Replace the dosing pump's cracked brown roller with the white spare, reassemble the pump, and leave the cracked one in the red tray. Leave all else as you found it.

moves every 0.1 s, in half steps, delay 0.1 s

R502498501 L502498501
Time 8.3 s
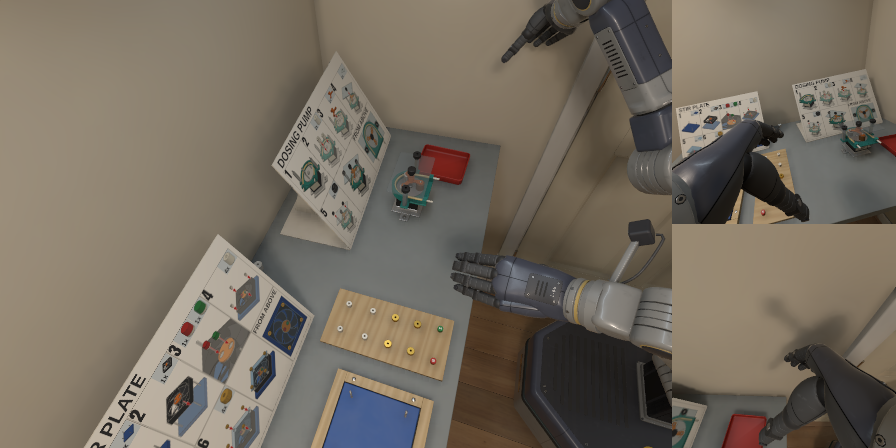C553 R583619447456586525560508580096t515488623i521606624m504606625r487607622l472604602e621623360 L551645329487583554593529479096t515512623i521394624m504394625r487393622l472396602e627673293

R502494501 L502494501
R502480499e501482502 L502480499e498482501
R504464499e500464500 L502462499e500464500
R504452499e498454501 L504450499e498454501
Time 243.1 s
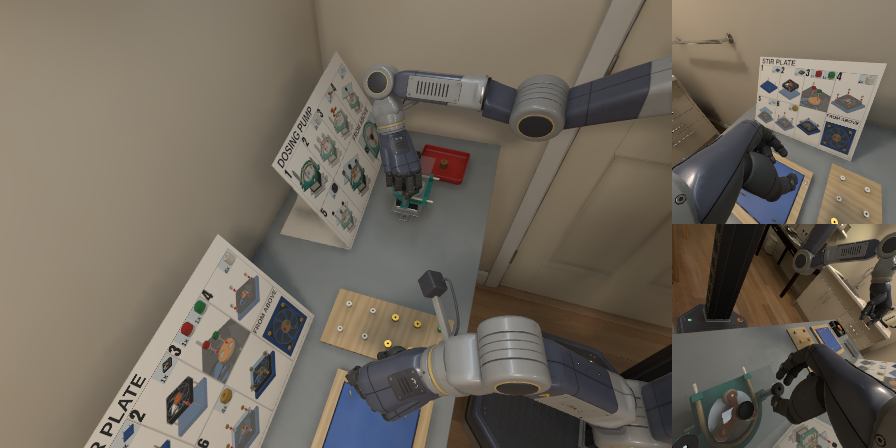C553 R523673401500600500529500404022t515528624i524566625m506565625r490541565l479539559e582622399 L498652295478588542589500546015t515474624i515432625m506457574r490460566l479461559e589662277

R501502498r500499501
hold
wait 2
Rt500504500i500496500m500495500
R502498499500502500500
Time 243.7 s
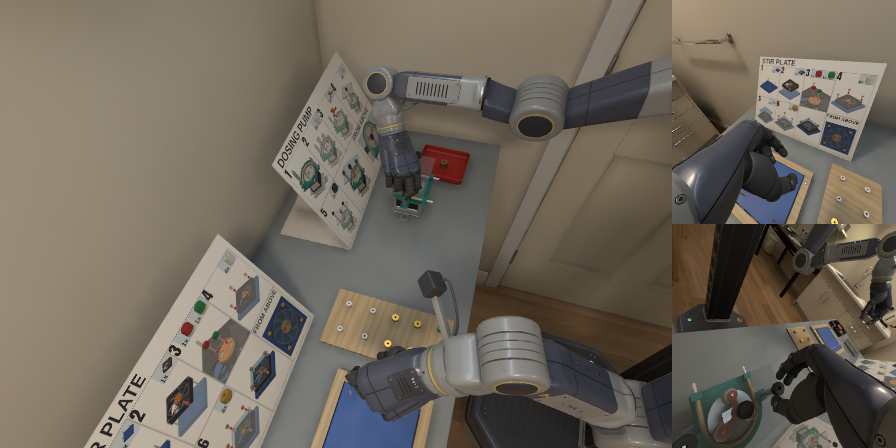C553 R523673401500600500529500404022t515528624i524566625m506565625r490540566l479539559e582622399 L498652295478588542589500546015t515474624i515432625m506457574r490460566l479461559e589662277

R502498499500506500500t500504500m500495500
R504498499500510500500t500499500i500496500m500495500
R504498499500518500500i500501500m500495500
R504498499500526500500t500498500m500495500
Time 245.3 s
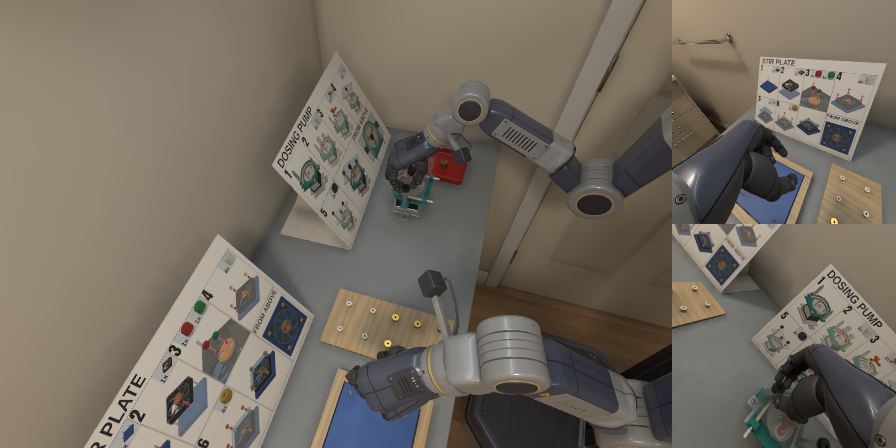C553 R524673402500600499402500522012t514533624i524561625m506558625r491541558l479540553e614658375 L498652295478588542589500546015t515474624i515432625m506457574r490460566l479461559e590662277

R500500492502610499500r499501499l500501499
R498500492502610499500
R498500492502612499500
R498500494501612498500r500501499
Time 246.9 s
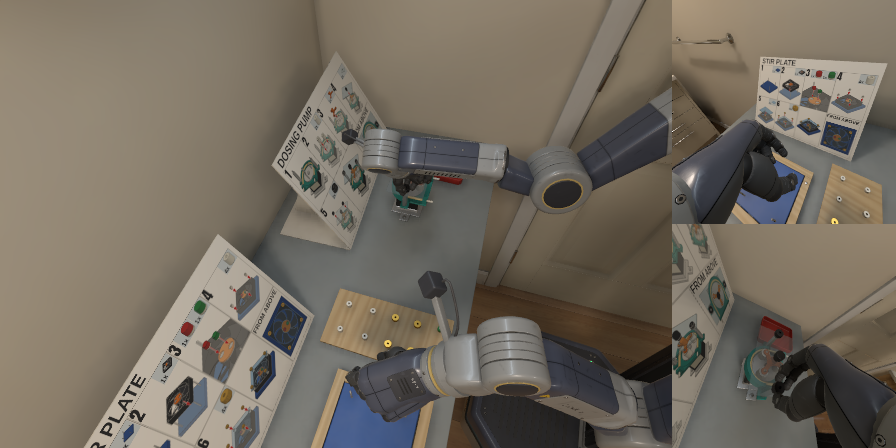C553 R524673401500600500566500575011t515533624i524561625m505557625r490543556l478542551e582633365 L498652295478588542589500547015t515474624i515432625m506457574r490460566l479461559e590662277

R502498501500500500500
hold
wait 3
R500498500500494500500t502504499i499497499m500498499
R498498499500488500500t500499500i500501500m500501500
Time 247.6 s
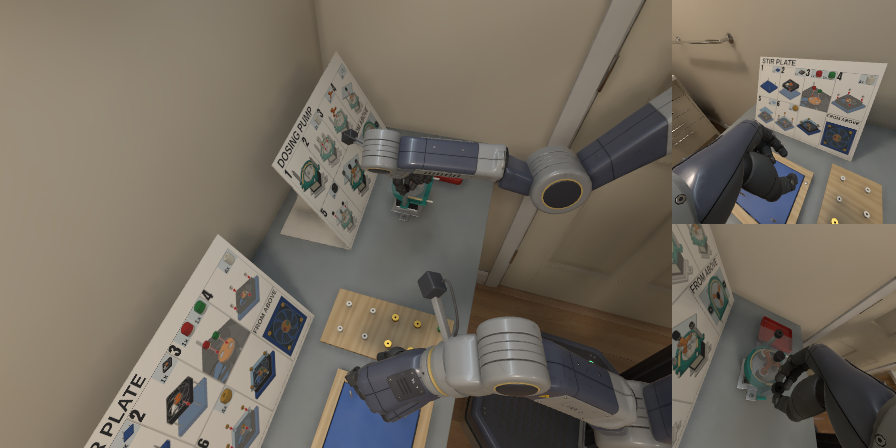C553 R524673401500600500565500576012t515532624i524561625m505557625r490543556l478542551e582633365 L498652295478588542589500546015t515474624i515432625m506457574r490460566l479461559e590662277

R498498499501474502500t500498500i500502500m500502500
R500500500501456502500t500497500i500502500m500502500
R502500499500430500500t500496500i500503500m500502500
R502500499500406500500t500498500i500502500
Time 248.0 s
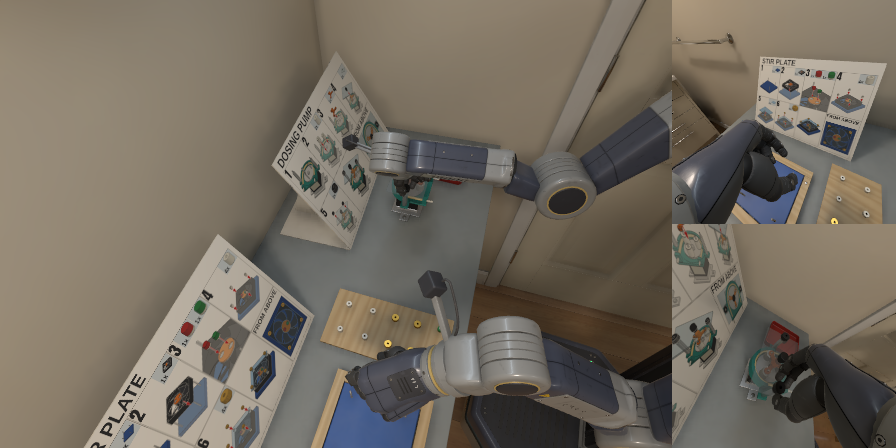C553 R523673401500600500550500587016t515530624i524563625m505560626r490543556l478542551e586638365 L498652295478588542589500546015t515474624i515432625m506457574r490460566l479461559e590662277

R502500499500396500500i500501500m500501499
R504500499500396500500i500499500
R504498499500396500500
R504498499500394500500
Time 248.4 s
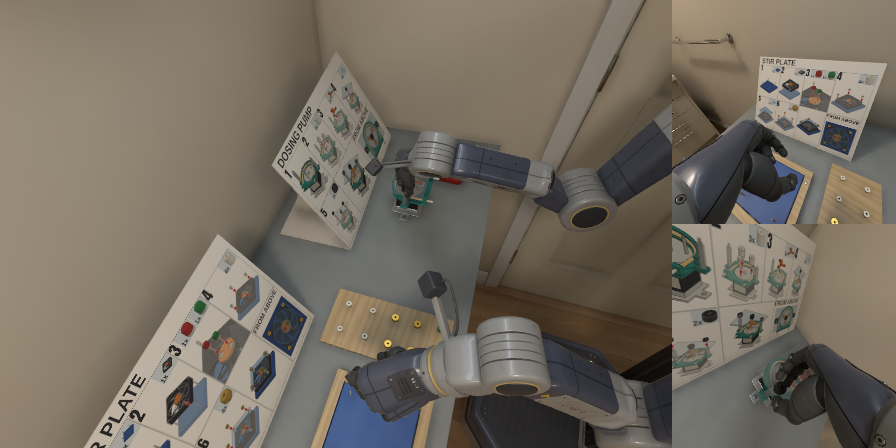C553 R523673401500600500470500595020t515528624i524565625m505563625r490543556l478542551e606654369 L498652295478588542589500546015t515474624i515432625m506457574r490460566l479461559e590662277

R502500501500394500500
R502500501500396500500m500499500
R502498501500396500500
R502498499500396500500m500499500
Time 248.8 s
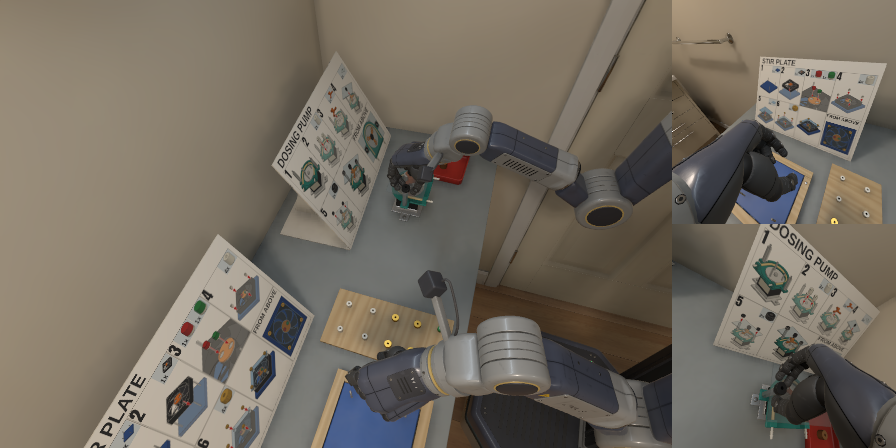C553 R523673401500600500416500554020t515528624i524564625m505562625r490543556l478542551e613658373 L498652295478588542589500546015t515474624i515432625m506457574r490460566l479461559e590662277

R502498499500396500500
R502500499498394501500
R502500499498394501500
R500498500499394502500
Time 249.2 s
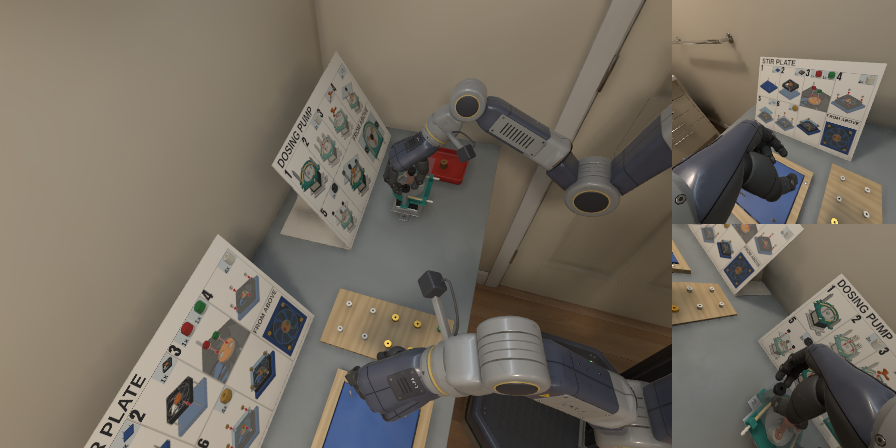C553 R523673401501600500405501470020t515528624i524564625m505562625r490543556l478542551e608654383 L498652295478588542589500546015t515474624i515432625m506457574r490460566l479461559e590662277

R500498500501394502500i500501500m501504500r500500503l500499501
R502498499500394500500r500499504l501498505
R501498498500396500500r500498507l500499504
R501498498500398500500r500499504l500499503
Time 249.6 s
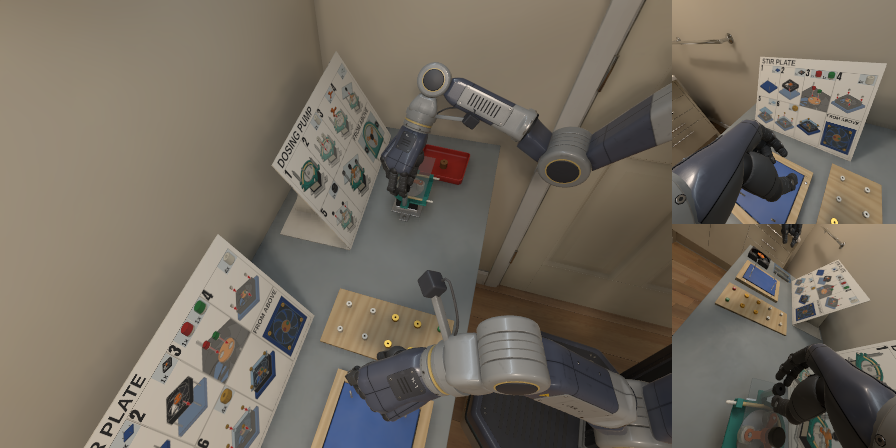C553 R523673402500600500455500411022t515528624i524565625m506565625r490542560l479540554e595641395 L498652295478588542589500546015t515474624i515432625m506457574r490460566l479461559e590662277

R501498498500402500500r500501503l500500502
R502498499498406501500r500500502
R504498499498436501500r500499503l501500502
R504498499500474500500
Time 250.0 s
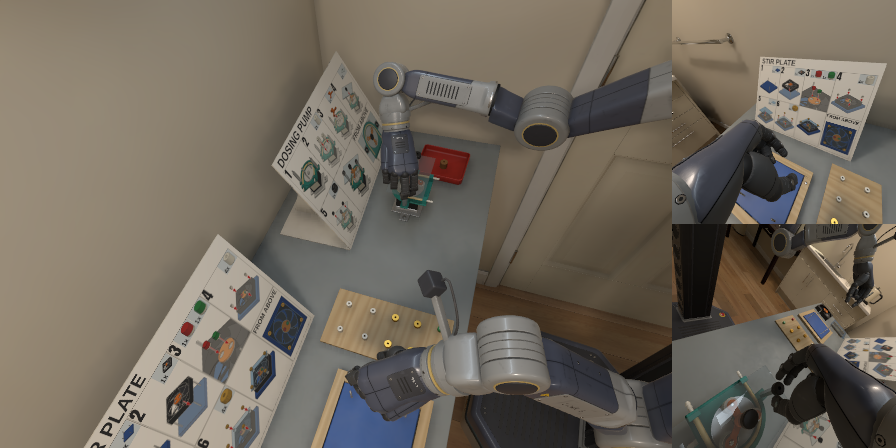C553 R523673402500600500523500403022t515528624i524565625m506566625r490541564l478540557e582622400 L498652295478588542589500547015t515474624i515432625m506457574r490460566l479461559e590662277

Rl500500502
hold
R504500499t500501500i500498500m500499500
Rt500504500i500495500m500495500
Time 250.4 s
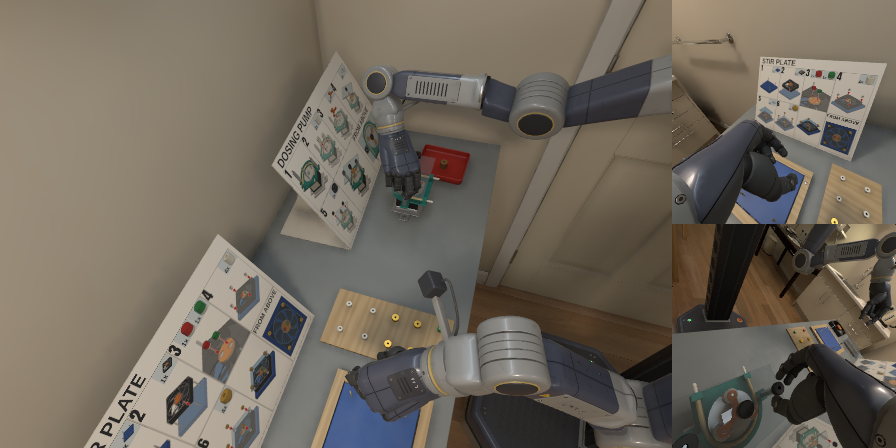C553 R523673401500600500528500404022t515528624i524565625m506565625r490540566l478540559e582621400 L499652295478588542589500546015t515474624i515432625m506457574r490460566l479461559e590662277

Ri500495500l501499501
R504498499500504500500t500504500i500495500m500495500
R504498499500508500500t500499500i500499500m500495500
R504500499500516500500m500495500
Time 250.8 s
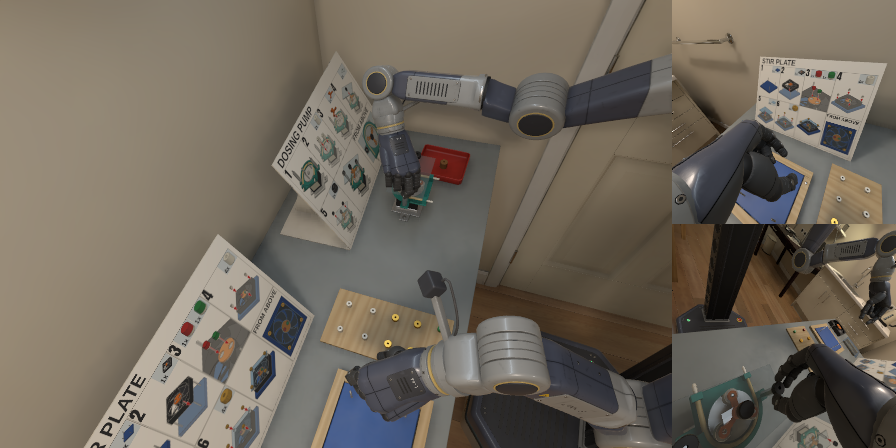C553 R523673401500600500526500404015t514531624i524561626m506560625r490540566l479539560e582623400 L498652295478588542589500546015t515474624i515432625m506457574r490460566l479461559e590662277

R504500499500524500500t501501500i500498499m501500500
R502498499501538502500t501506499i499496499m500500499l500500499
R502500499501554502500t501510498i499495499m500498499r500500497l500500497
R504500499500576500500t501507498i499496499l501500497
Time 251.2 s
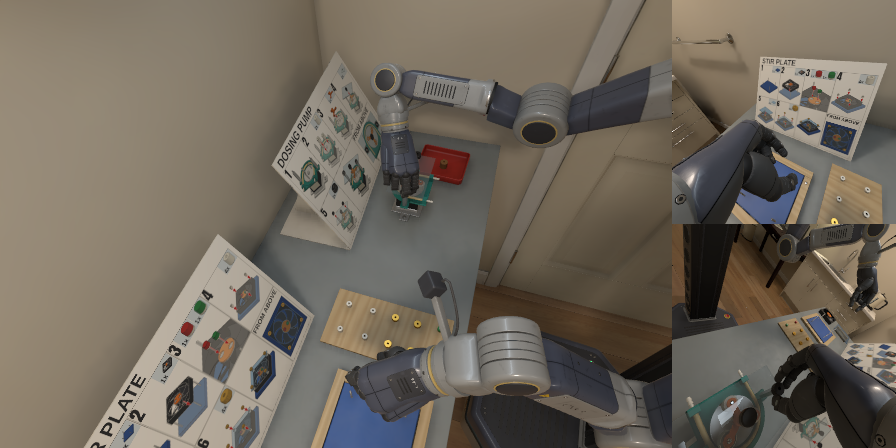C553 R523673401500600500503500400014t514531624i524560626m506559625r490540566l479539559e588632399 L498652295478588542589500546015t515474624i515432625m506457574r490460566l479461559e590662277

R504500499500596500500r500500497
R506500498500606500500t503507498i499496499m500498499r500500497l500500497
R506500498500610500500t503508498
R505500497500612500500t504509498i499495498m500497498r500500497l500500498e560560436
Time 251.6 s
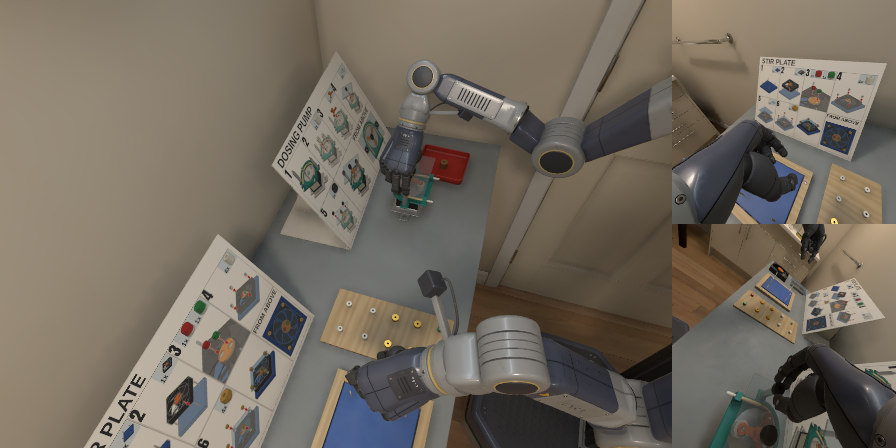C553 R523673402500600500437500423013t513532624i524560626m506558625r490540562l479539556e602649390 L498652295478588542589500546015t515474624i515432625m506457574r490460566l479461559e590662277

R505500495500612500500t504510498i499494498m500496498r500500497l501501498
R505500495500610500500t504511497l501501498
R503500495500610500500t505511497i499493498m499495498r500501498
R502500493500610500500l500501499
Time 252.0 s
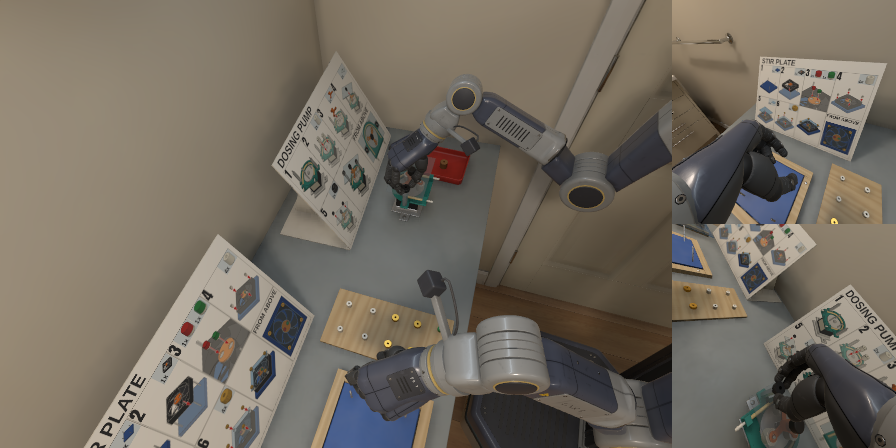C553 R523673402500600500400500495012t513533624i524560626m507559625r490540559l479540553e613657378 L498652295478588542589500546015t515474624i515432625m506457574r490460566l479461559e590662277

R502500493502610499500r499501498l500501499
R500500494501610498500
R500500494501610498500
R498500494502610499500r500502499l500501499
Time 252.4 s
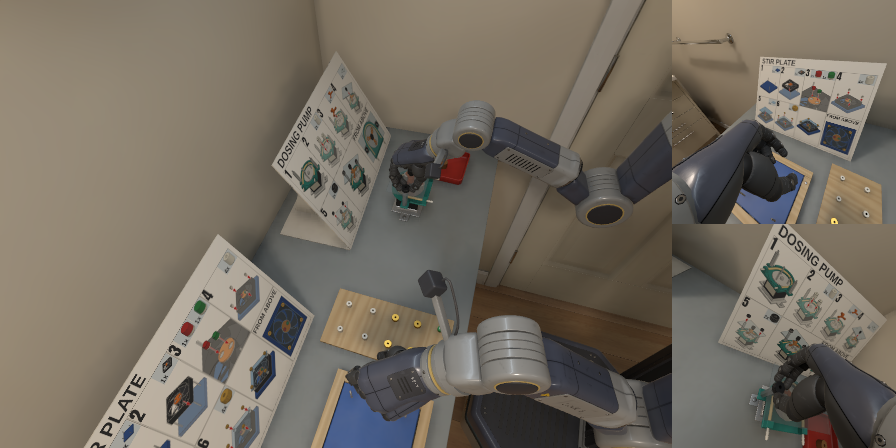C553 R524673402500600499429500570011t514533624i524561626m506558625r490541557l479541552e611657371 L498652295478588542589500546015t515474624i515432625m506457574r490460566l479461559e590662277

R498498494502612499500
R498498494499612498500
R497498495499612498500
R497498497501610498500
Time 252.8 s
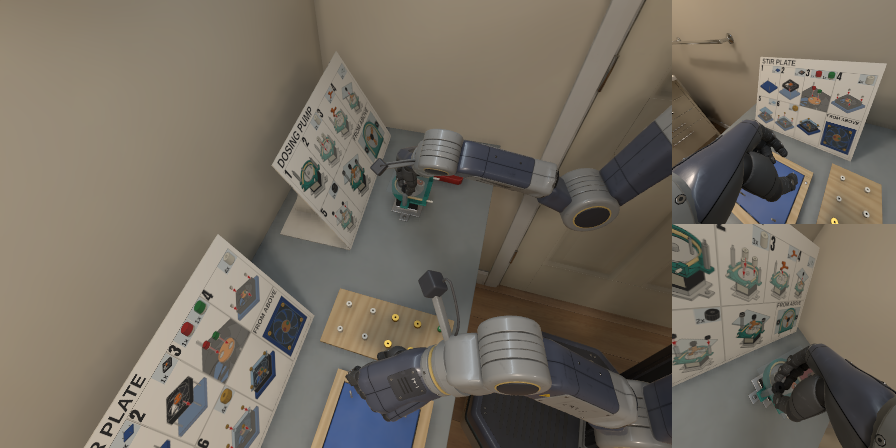C553 R524673402499600499504501600011t514533624i524560626m506558625r490543556l478542551e595646366 L498652295478588542589500546015t515474624i515432625m506457574r490460566l479461559e590662277

R497498497501608498500
R497498497499578498500
R499496498499534498500
hold
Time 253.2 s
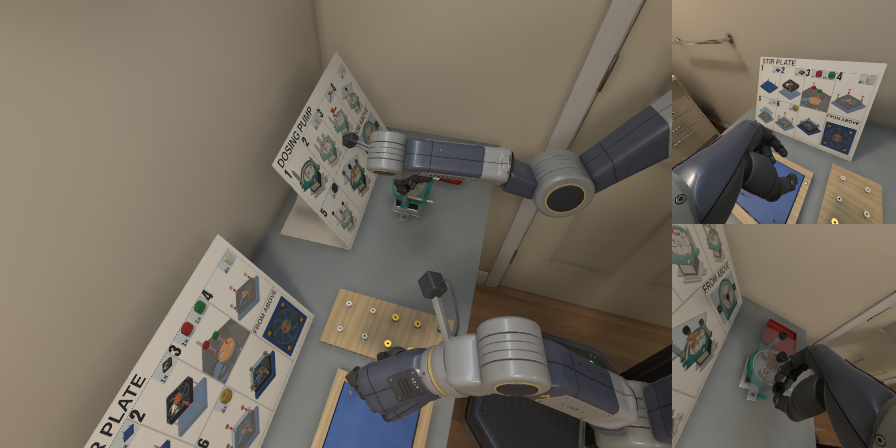C553 R523673401500600500563500578011t514533624i524561626m506558625r490543556l478542551e583634366 L498652295478588542589500547015t515474624i515432625m506457574r490460566l479461559e590662277

hold
R499498498500494500500t504509498
R498498499500488500500t502504499i499497499m500498499
R498498499500474500500t500499500i500501500m500501500
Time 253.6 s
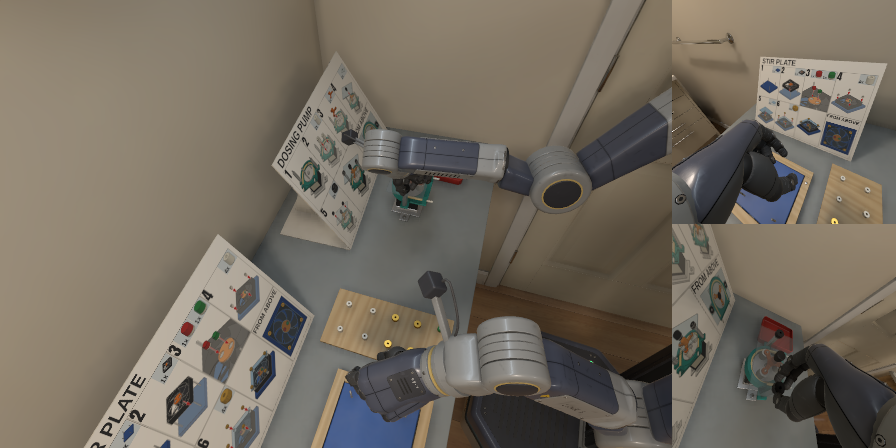C553 R524673401500600500565500576011t514533624i524561626m506558625r490543556l478542551e582634366 L498652295478588542589500546015t515474624i515432625m506457574r490460566l479461559e590662277

R499498498500456500500t500498500i500502500m500502500
R499498498500428500500t500497500i500503500m500503500
R499498498499404498500t500497500i500503500m500504500
R502498499500396500500t500499500
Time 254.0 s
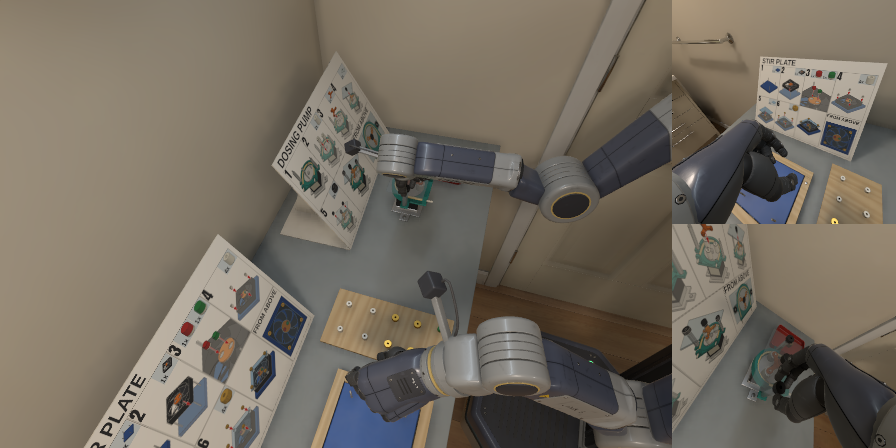C553 R523673401500600500528500596017t514530624i524564626m505561625r490543556l478542551e593645366 L498652295478588542589500546015t515474624i515432625m506457574r490460566l479461559e589662277

R502498499500394500500
R504498499500394500500
R504498499500396500500
R502498501500396500500
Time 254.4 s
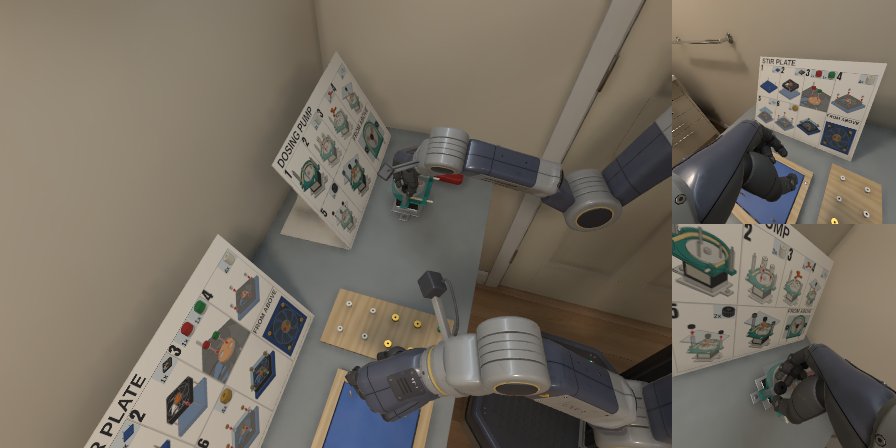C553 R523673401500600500460500592020t514529624i524565626m505563625r490543556l478542551e606654369 L498652295478588542589500546015t515474624i515432625m506457574r490460566l479461559e589662277

R502498501500396500500
R502500501500396500500m500499500
R502500499500394500500t500499500i500501500m500501500r500500503l500499503
R502500499498394501500
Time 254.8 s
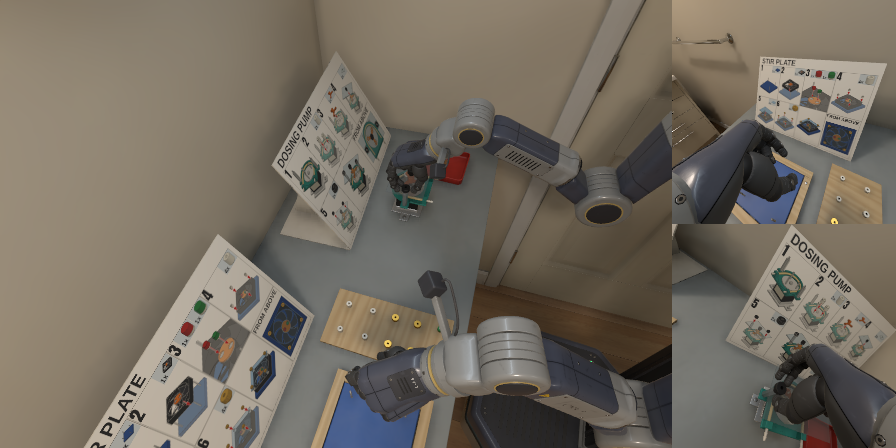C553 R523673401501600500404501528020t514529624i524565626m505563625r490543556l478542551e614658376 L498652295478588542589500546015t515474624i515432625m506457574r490460566l479461559e589662277

R502498501498396501500t501499500m501502500r500499504
R501498502500396500500i499500499r500500504l501498503
R500498500500394500500r500498506l501498503
R502498499498394501500l501499503
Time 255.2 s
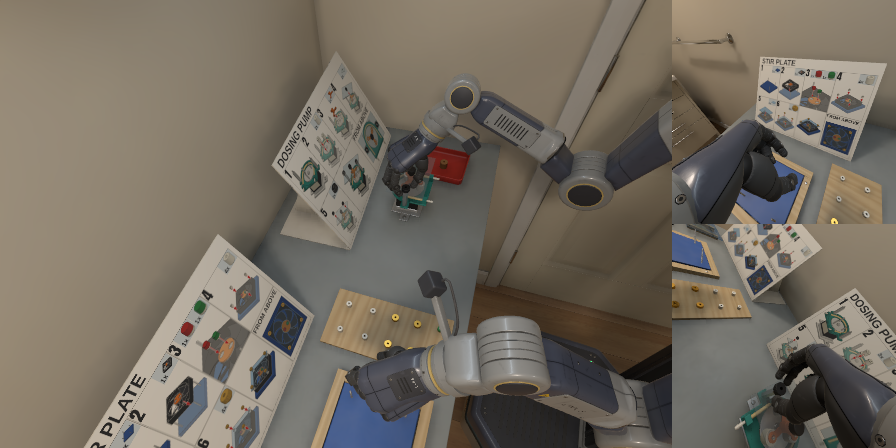C553 R523673402501600501412501452022t515528624i524566625m506565625r490542561l479539555e605651387 L498652295478588542589500546015t515474624i515432625m506457574r490460566l479461559e589662277

R502498499498394501500
R501498498500394500500l500500502
R501498498500396500500i500499500r500500501
R502498499500402500500l500500502
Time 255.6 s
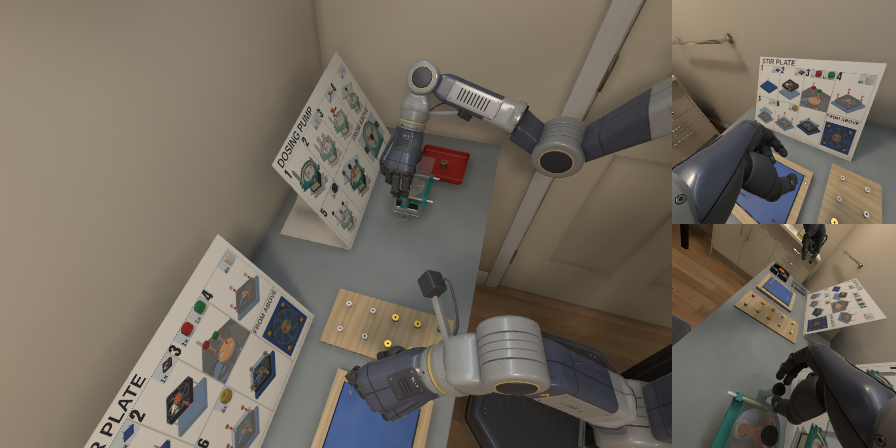C553 R523673401500600501473501404022t515528624i523566625m506565625r490540565l479539558e591636398 L498652295478588542589500546015t515474624i515432625m506457574r490460566l479461559e590662277

R502498499498408501500
R504498499498436501500
R504498499500474500500
hold
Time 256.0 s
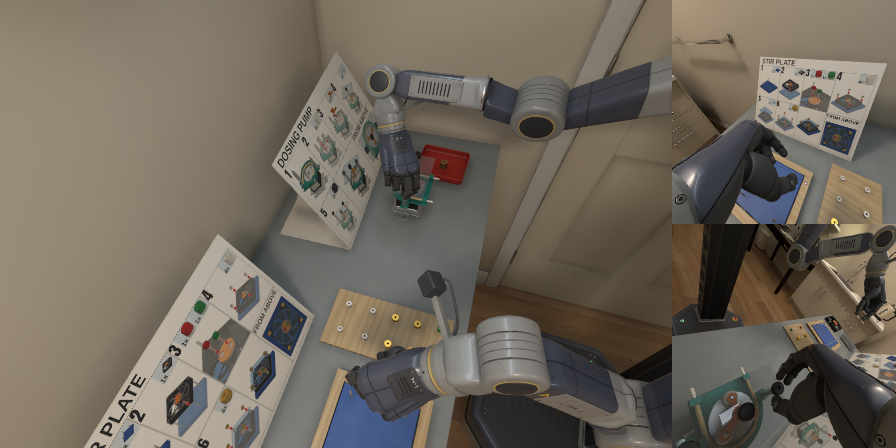C553 R523673402500600500528500404022t515528624i523565625m506565625r490540566l479539559e582622400 L498652295478588542589500546015t515474624i515432625m506457574r490460566l479461559e590662277

R504500499
Rm500499500
Rt500504500i500496500m500495500
hold
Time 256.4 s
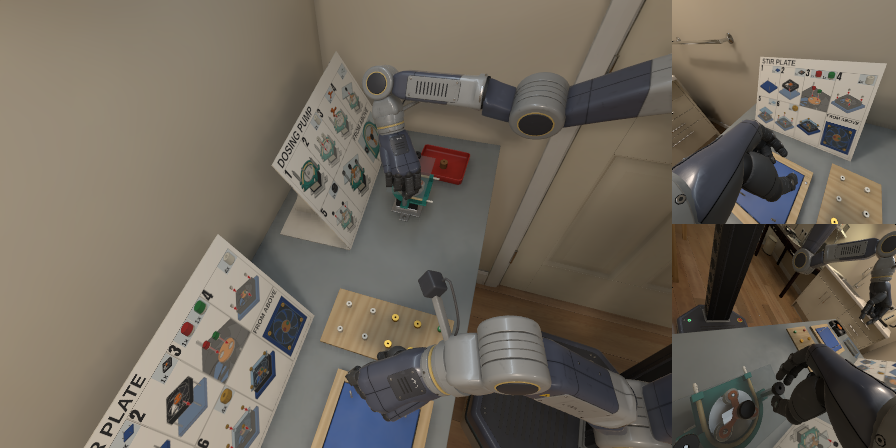C553 R523673402500600500528500404021t515528624i523565625m506564625r490540566l479539559e582622400 L498652295478588542589500546015t515474624i515432625m506457574r490460566l479461559e590662277

R501498498501504502500i500496500m500495500
R503498497501508502500t500499500m500495500
R504498499500514500500i500501500m500495500
R504500499500524500500t500501500i500499500m500500499
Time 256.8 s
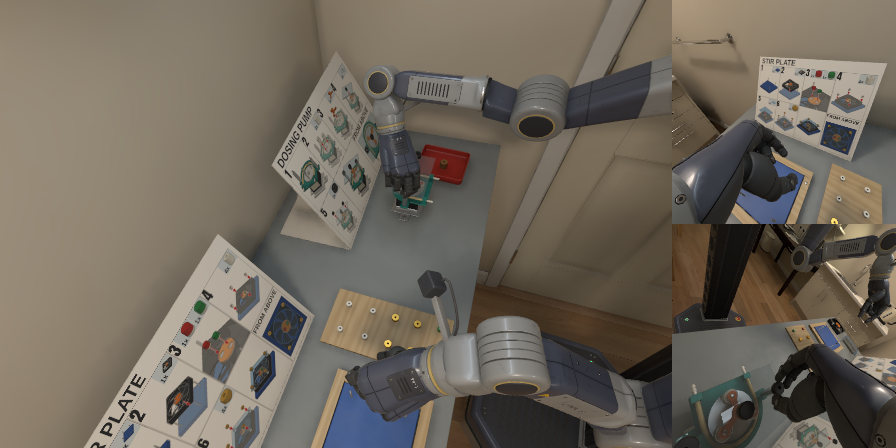C553 R523673401500600500524500403015t515530624i524561625m506558625r490540566l479539560e583624400 L498652295478588542589500546015t515474624i515432625m506457574r490460566l479461559e590662277

R502500499500538500500t501506499i500498500m500499499r500500499l500500499
R504500501500554500500t501508498i499496499m500498498r500500497l501500497
R504500501500576500500t501506499i500498500m500498500
R506500498500596500500t502506499i499497499m500497499r500500497l501500497
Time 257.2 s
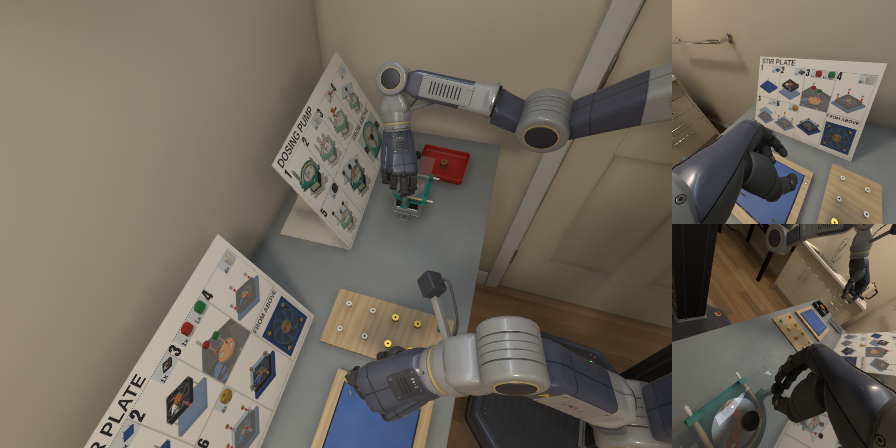C553 R523673402500600500498500400013t514531624i524561625m506558625r490540565l479539558e588632399 L498652295478588542589500546015t515474624i515432625m506457574r490460566l479461559e590662277

R506498498500608500500t502507499i500496499r500500497l500500498e565580447
R505500497500612500500t503508498r500500497l500500498
R505500497500612500500t503510497m499496498r500500497l500501498
R505500497500610500500t504510497i499495498m499495498r500500497l501501498
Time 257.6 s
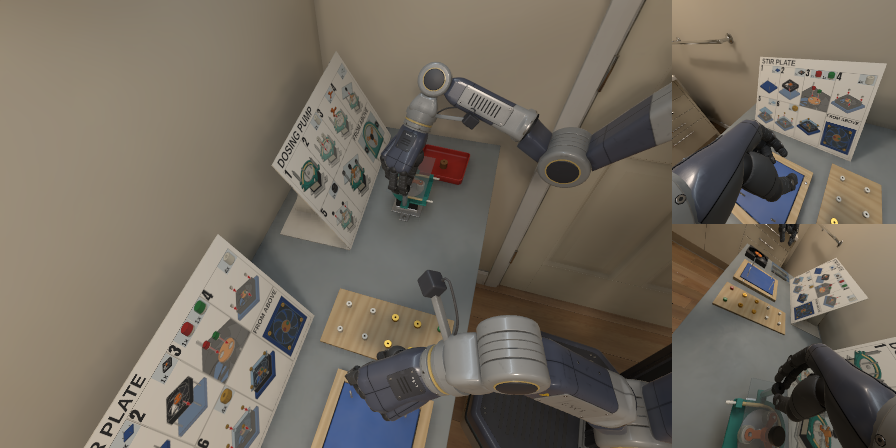C553 R523673402500600500422500438012t513532624i524560625m507558625r490540561l479539555e605652386 L498652295478588542589500546015t515474624i515432625m506457574r490460566l479461559e590662277

R505500495500610500500t504511497l500501498
R502500493500610500500t504510498m500494498r500501498l500501498
R502500493502610499500
R502500493502610499500i499493498m500494497r499501499l500501499
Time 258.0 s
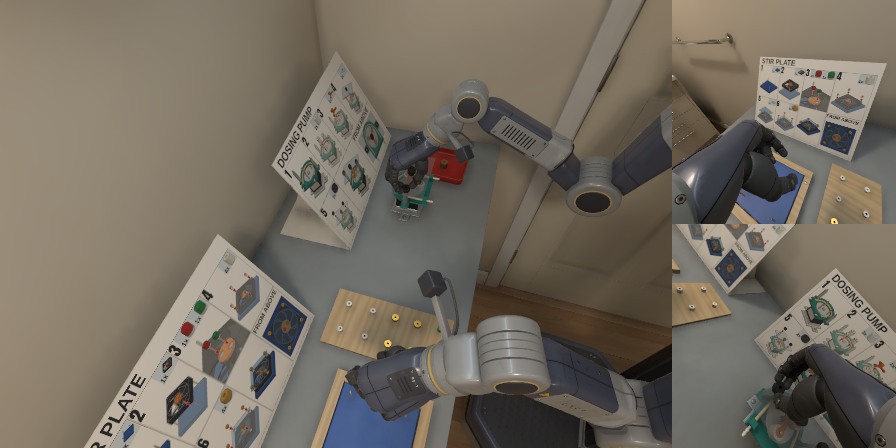C553 R524673402500600499400500506011t513533624i524561625m506558625r490540558l479540552e613657378 L498652295478588542589500546015t515474624i515432625m506457574r490460566l479461559e590662277

R500500492502610499500
R500500492502610499500t504509497i498493498r500501499l500501499
R498500492502612499500
R498500494502612499500
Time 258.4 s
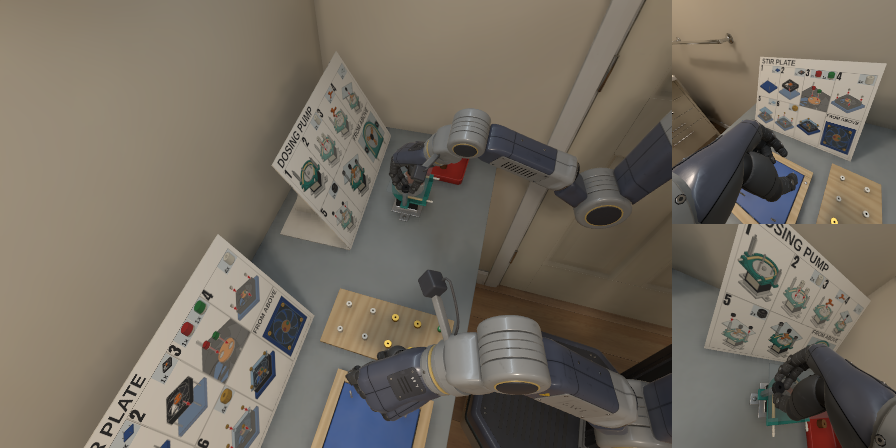C553 R524673402500600499436500577011t514533624i524561625m506558625r490541557l478542551e611656372 L499652295478588542589500546015t515474624i515432625m506457574r490460566l479461559e590662277

R498498494501610498500m500495498r499501499
R497498495499610498500
R497498497500612500500
R497498497502610499500
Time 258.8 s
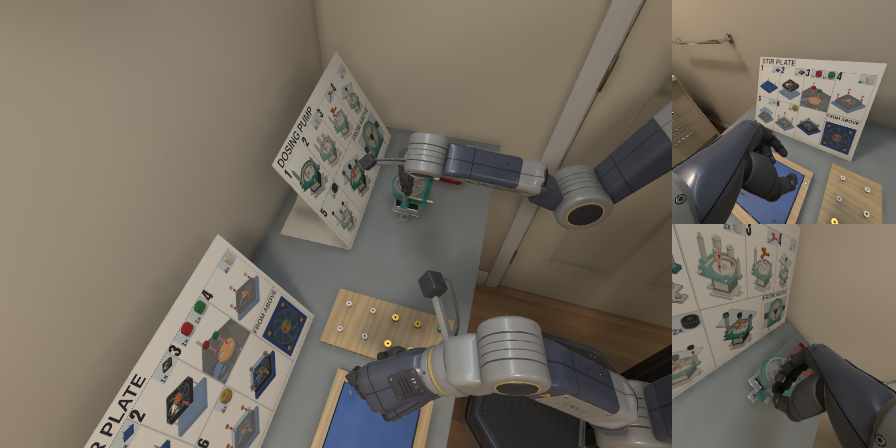C553 R524674402499600499525501597012t514532624i523561625m506557624r490542556l478542551e590642366 L498652295478588542589500546015t515474624i515432625m506457574r490460566l479461559e590662277

R497498497501576498500
R498496499499532498500
hold
hold
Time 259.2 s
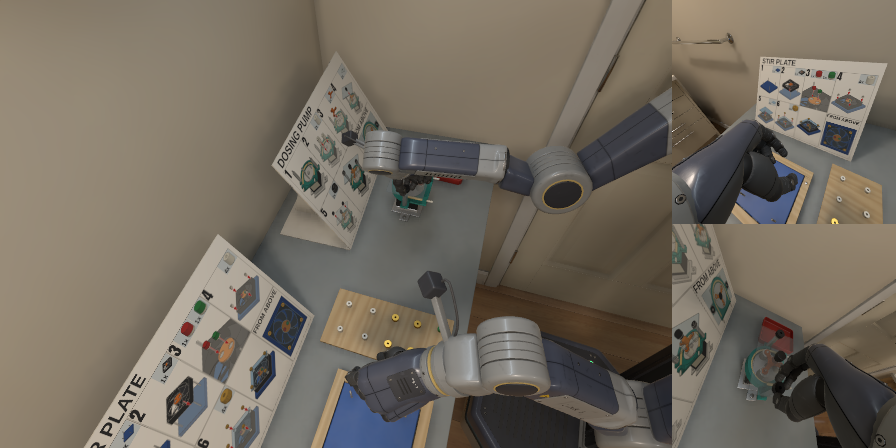C553 R524673401500600500565500576012t514532624i523561625m506558625r489542556l478542551e582633366 L498652295478588542589500546015t515474624i515432625m506457574r490460566l479461559e590662277

R502498499500500500500
hold
hold
hold
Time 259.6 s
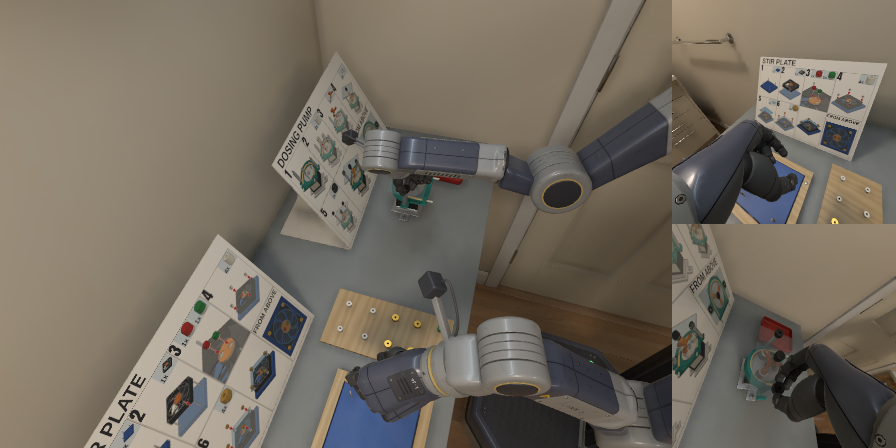C553 R524673401500600500566500575012t515532624i523561625m506557624r489542556l478542551e582633366 L498652295478588542589500547015t515474624i515432625m506457574r490460566l479461559e590662277

hold
R502498501500500500500
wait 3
R500498500500494500500t502506499i500496499m500498499
R498498499500488500500t500501500i500499500m500499500
R498498499501474502500t500499500i500501500m500501500
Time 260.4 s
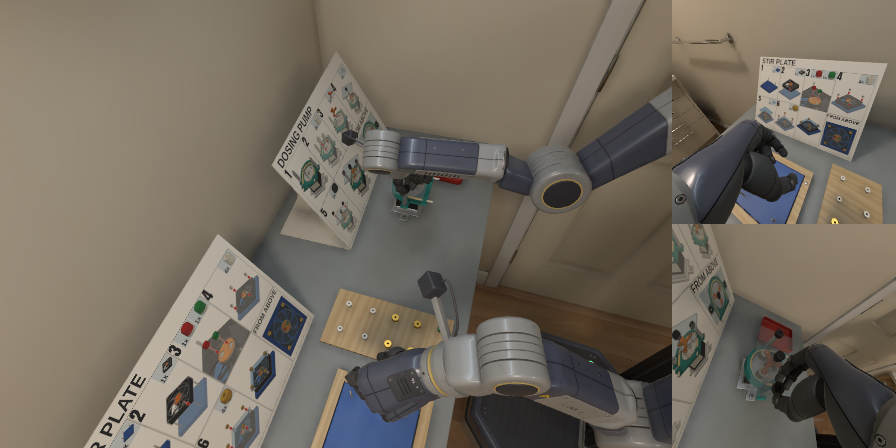C553 R524673401501600500565499576012t515532624i523561625m506557625r489542556l478542551e582633366 L498652295478588542589500546015t515474624i515432625m506457574r490460566l479461559e590662277

R498500499499456502500t500497500i499502500m500502500
R500500500498430501500t500496500i500503500m500503500
R500500500500406500500t500498500
R502500499500396500500m500501499
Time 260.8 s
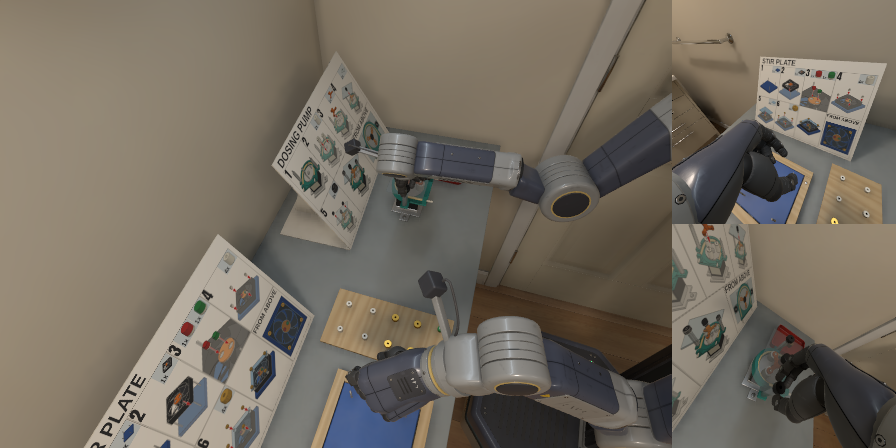C553 R523673401500600500528500596019t514529624i523564626m506561625r489542556l478542551e593645366 L498652295478588542589500546015t515474624i515432625m506457574r490460566l479461559e590662277

R504500499500394500500
R504498499500394500500
R504498499500396500500
R504500499500396500500
